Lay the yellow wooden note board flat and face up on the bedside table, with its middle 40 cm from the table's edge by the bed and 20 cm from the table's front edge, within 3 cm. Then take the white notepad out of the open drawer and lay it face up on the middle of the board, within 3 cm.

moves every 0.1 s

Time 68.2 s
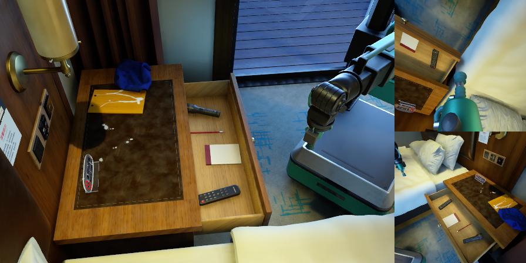C548 R585701413500600500578500437040e603658430

hold
R495501503
R488502508500499500500
R478504515500497500500
R469506521500496500500
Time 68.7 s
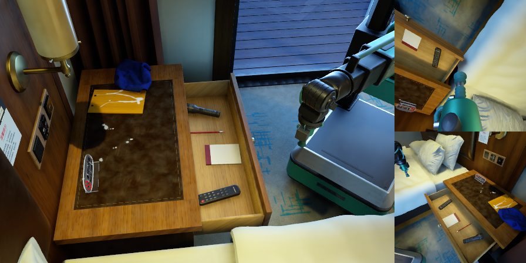C548 R578703418500600500580500439040e598658433

R461508526500495500500
R456509529500494500500
R454509530500493500500
R454509530500493500500
R454509530500493501500
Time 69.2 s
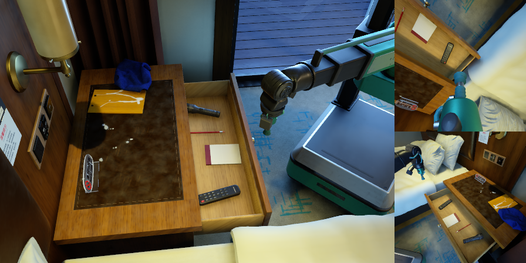C548 R554707433501600499586499449040e577662445

R454509530500492501500
R453510531501491500500
R453510531501491500500
R454509531500491501500
R454509531500490501500
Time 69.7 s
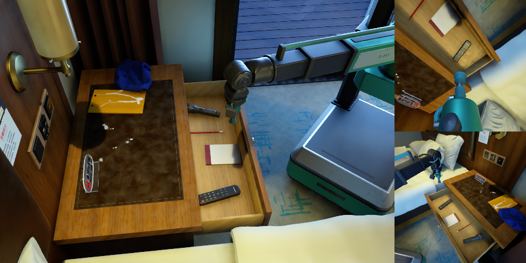C548 R529712450500600499593500464040e554666458

R454509530500490500500
R455509530500490500500
R454509531500490500500
R453509531501489500500
R454509530501489501500
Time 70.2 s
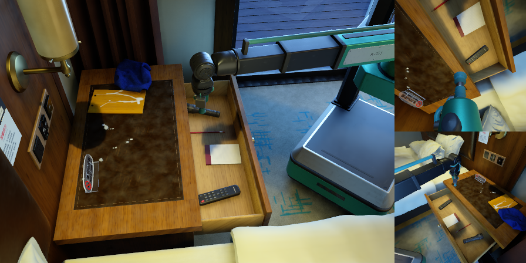C548 R504717466501600500599499483040e531670472

R453509530500490501500
R454509530500490500500
R455509530500490500500
R455509530500490500500
R454509530500490501500
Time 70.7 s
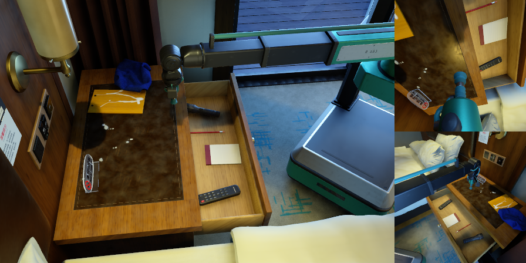C548 R479722483501600499600500502040e506675486

R454509530500491501500
R455509530500491500500
R455510530501491500500
R455509530501491500500
R455508530500492500500
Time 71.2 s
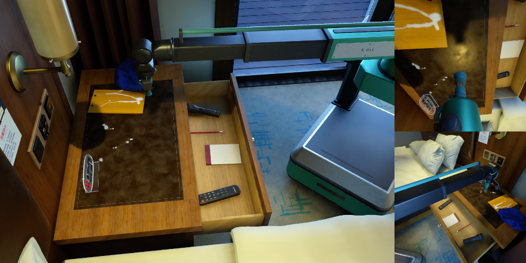C548 R454727499501600500598499519040e482679499

R453509531500492500500
R455510529500493501500
R454512531500493501500
R456516529500494500500
R461520526500495500500
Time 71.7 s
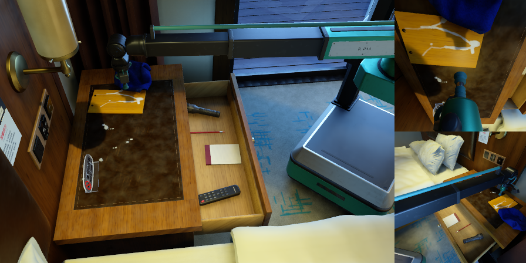C548 R430735515500600500595500532040e457685514

R468525521
R479529514500499500500
R488528508500499500500
R495522504
R499514501
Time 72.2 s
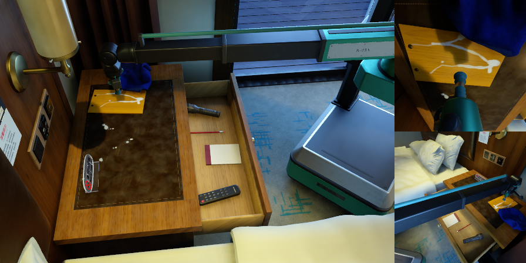C548 R421748521501600499594500534040e446697521

R500507500
hold
hold
R500506500500500500460
R500513501
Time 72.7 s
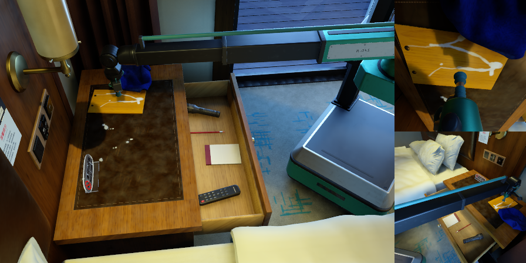C548 R422751521500600500594500534040e446700521

R500519502
R501519501
R501516500
R500511500
R500507500
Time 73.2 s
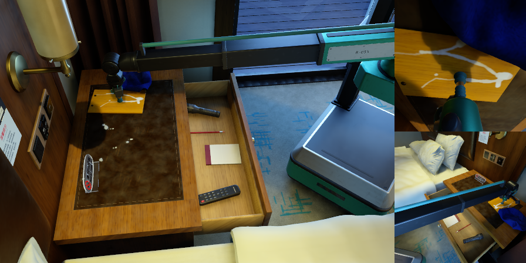C548 R422759521500600500594500534000e446708521

R500505500
R500505500
hold
hold
hold
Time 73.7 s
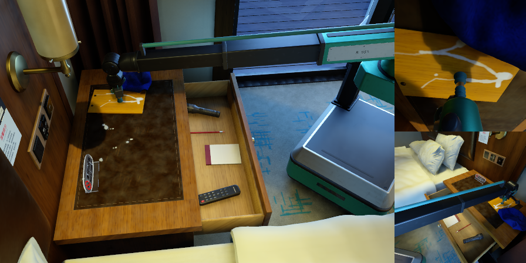C548 R422759521500600500594500534000e446708521

R501500499
R502494497
R505487491
R508483485
R509486483
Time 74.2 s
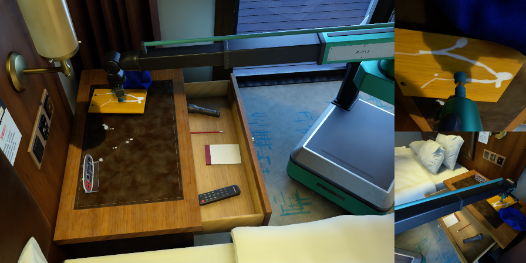C548 R424754517500600500594500534000e448704518

R508491485
R504495491
hold
hold
hold
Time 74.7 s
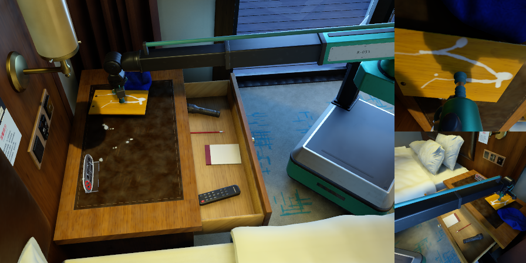C548 R426752514500600500594500534000e450702514

R505499492
R511499483500499500500
R517498472501497500500
R521497465500496500500
R524496459500496500500
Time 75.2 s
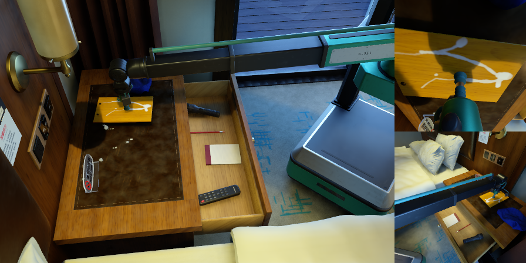C548 R434751501500600500592500538000e457701504

R527497455500495500500
R527498454500495500500
R526501458500496500500
R522507464499497500500
R516512472499498500500
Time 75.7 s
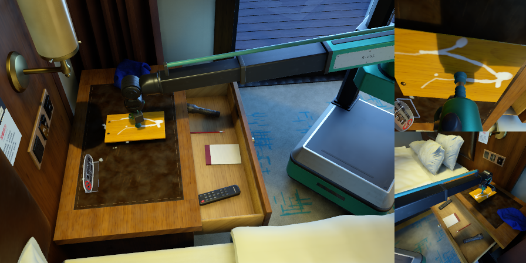C548 R447753479500600500589500545000e470702484

R510514482
R505514491
R502511496
R501507499
hold
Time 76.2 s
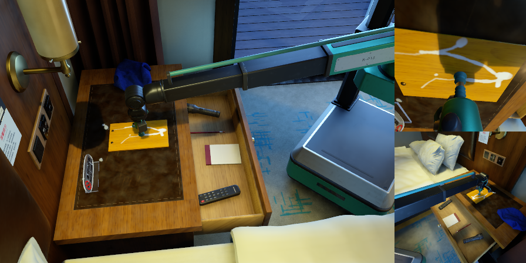C548 R449759475500600500589500545000e473708479

R500501500
hold
hold
R500501500500500500530
hold
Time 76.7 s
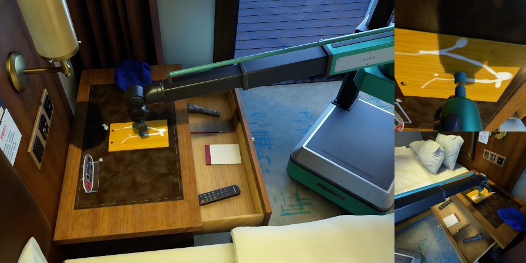C548 R449759475500600500589500545000e473708479

hold
hold
hold
hold
R500496500
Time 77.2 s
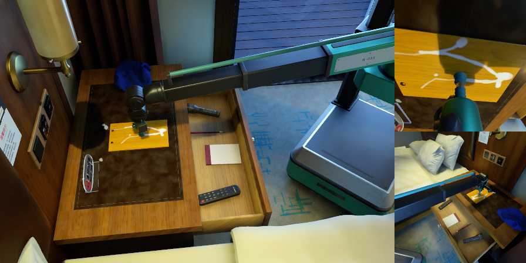C548 R449759475500600500589500545040e473708479

R500489500
R505480501
R512472502
R524470503
R538476504500501500500
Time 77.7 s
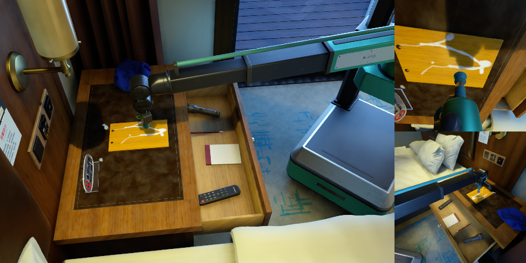C548 R454748476500600500589500545040e479698480

R548484505500502500500
R553492506500502500500
R553498507500502500500
R555500507500503500500
R555500506500504500500
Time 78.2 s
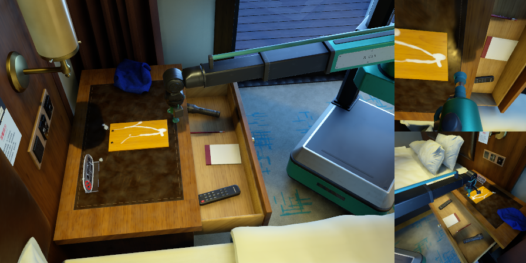C548 R482744479500600500591501541040e507694484

R553500506500503499500
R554500507500503499500
R553499506500503500500
R552503506500503500500
R553509506500503500500
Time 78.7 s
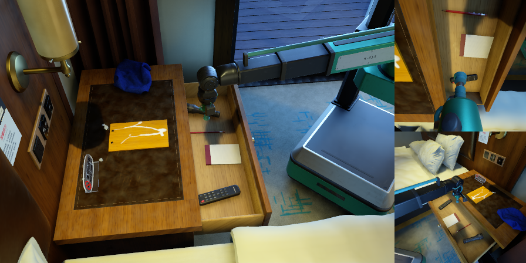C548 R514745483500600499594500535040e536694487

R547519505
R538532504501501500500
R526544503
R514551502
R506553501
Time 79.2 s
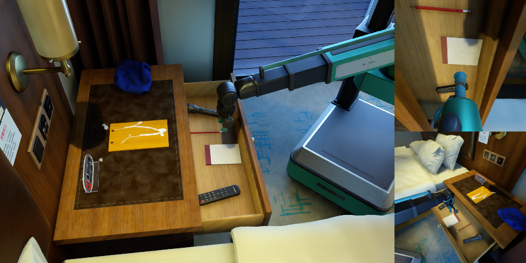C548 R529763485500600500594500534040e553710489

R501552500
R500547499
R500541500
R500531500
R500523500
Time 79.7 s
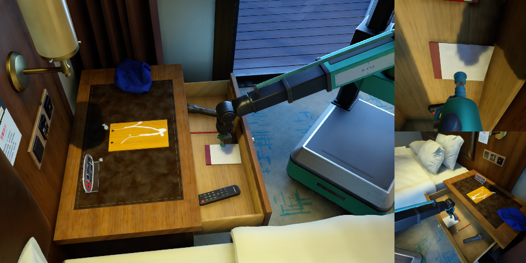C548 R529788485500600500594500534040e553730489

R500515500
R500507500
R500502500
hold
hold
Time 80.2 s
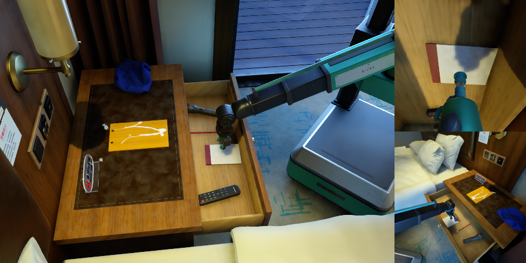C548 R529791485500600500594500534040e552734489

hold
R501508499500500500460
R502517498
R501520498
R500517499
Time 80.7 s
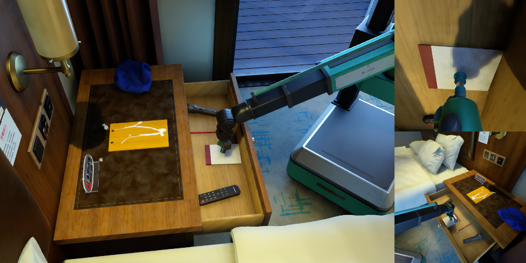C548 R530796484500600500594500534040e553739488

R500512499
R500508500
hold
R500501500
hold
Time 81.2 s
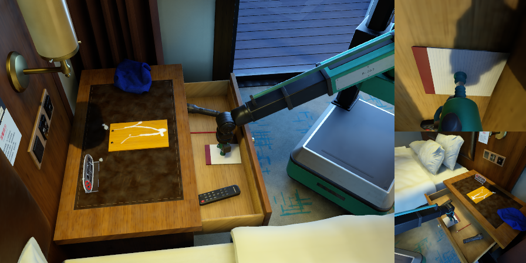C548 R530800484500600500594500534000e552742488

hold
R500501500
R500502500
hold
R500502500
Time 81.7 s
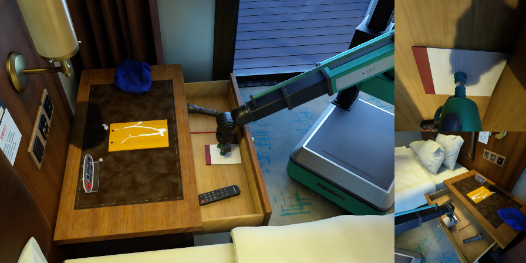C548 R530800484500600500594500534000e552742488

hold
hold
R500496500
R500488500
R500476500
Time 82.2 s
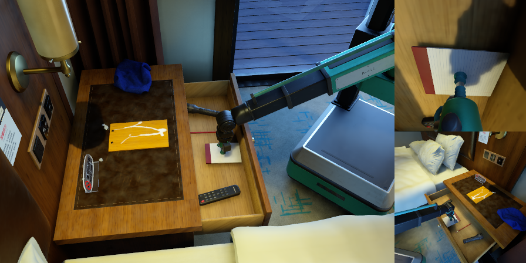C548 R530797484500600500594500534000e553740488

R499466500
R497458500
R494451500
R490448499
R487449498
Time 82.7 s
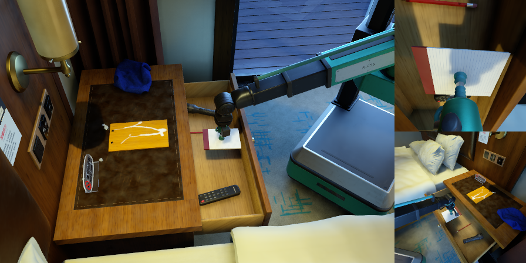C548 R526772483500600500594500534000e551720488

R485451498
R484453499
R483459499
R481466498
R481476497
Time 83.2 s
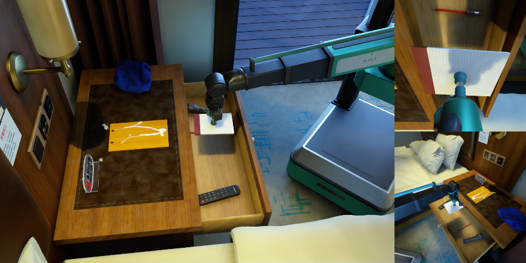C548 R517750483500600500594500534000e543700487

R484486498
R490493499
hold
hold
R500500500
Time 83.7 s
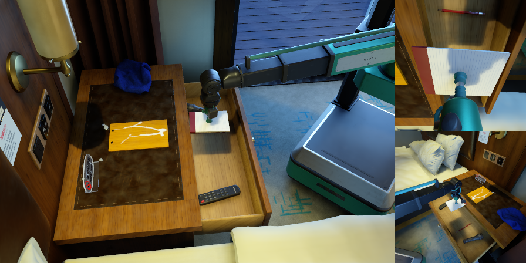C548 R514747482500600500594500534000e538697487

R498500500
R491500499
R481500498
R469499496
R460499495500499500500
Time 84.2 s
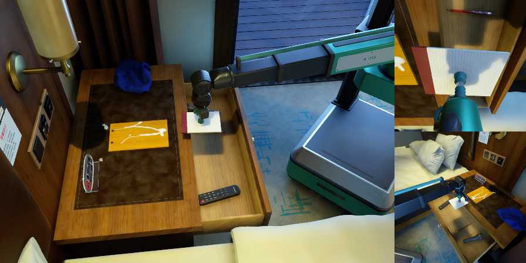C548 R504747481500600500594500534000e531697486

R452499495
R447499495499498500500
R444498494
R445498494500498500500
R445498494
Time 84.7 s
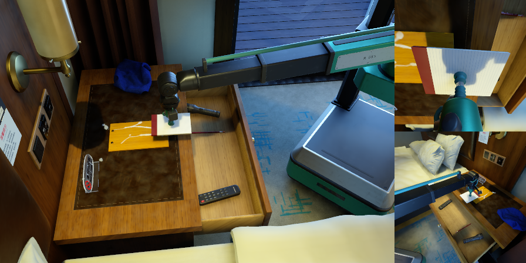C548 R475746478500600500593500537000e502697483

R446499494500498500500
R448502494
R452507494500499501500
R461514495
R473519497
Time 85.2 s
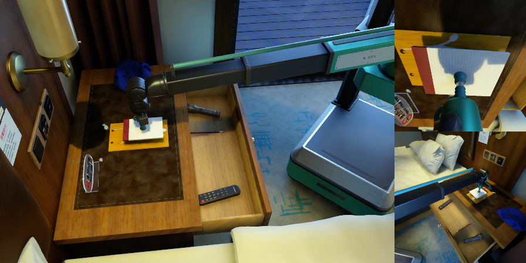C548 R450751475500600500592500539000e476699479

R485519498
R493516499
R498511500
R499507500
R500504500
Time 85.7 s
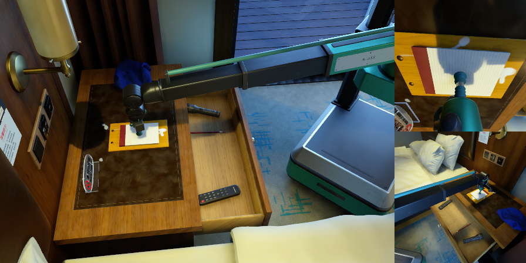C548 R447757475500600500592500539000e472706479

hold
hold
R500502500500500499530
hold
hold
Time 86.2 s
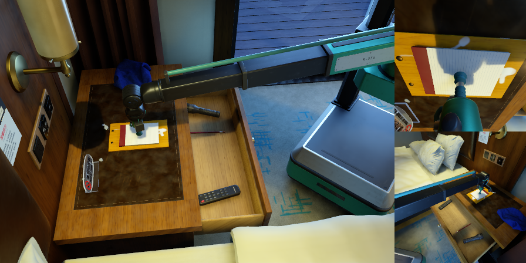C548 R447757475500600500592500539040e471707479

hold
hold
hold
R500497500
R500491500
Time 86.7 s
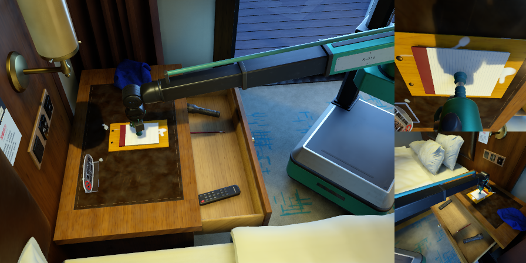C548 R447757475500600500592500539040e471706479

R502482500
R504474500
R509467500
R516462501
R525461503
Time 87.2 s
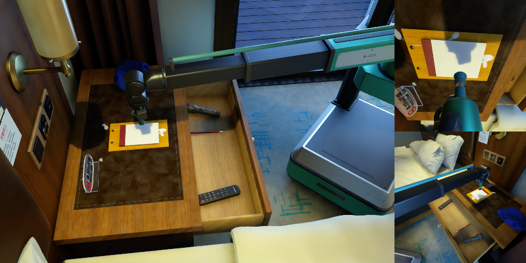C548 R452740475500600500592500539040e475693479

R532465504
R534471504
R532477503
R529481503
R523486502
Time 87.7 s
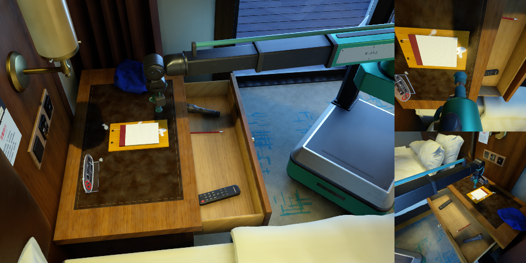C548 R469727477500600500592500539040e492680481

R515492502
R506496501
hold
hold
R500500500
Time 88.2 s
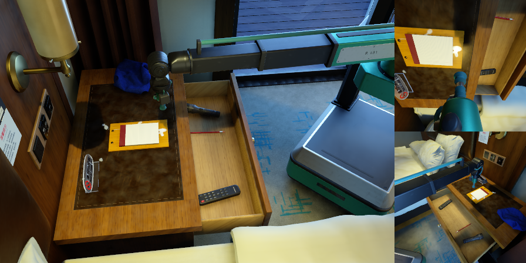C548 R472725477500600500592500539040e496677482

hold
hold
hold
hold
hold
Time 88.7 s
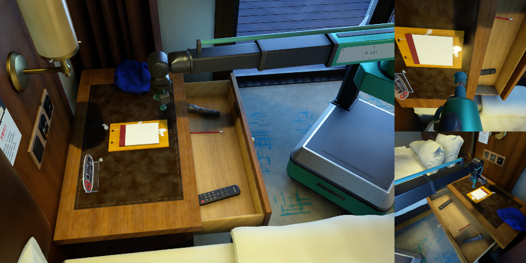C548 R472725477500600500592500539040e496678482

hold
hold
hold
hold
hold
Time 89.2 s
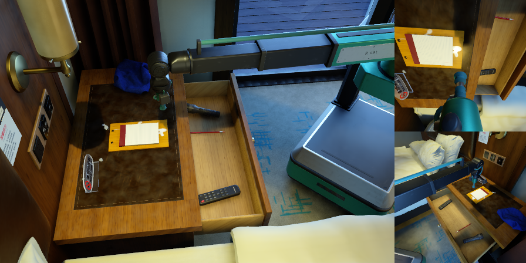C548 R472725477500600500592500539040e496678482

hold
hold
hold
hold
hold
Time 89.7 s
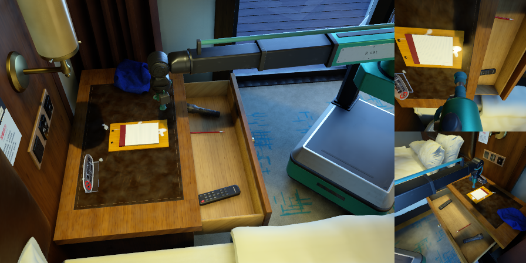C548 R472725477500600500592500539040e496678482

done
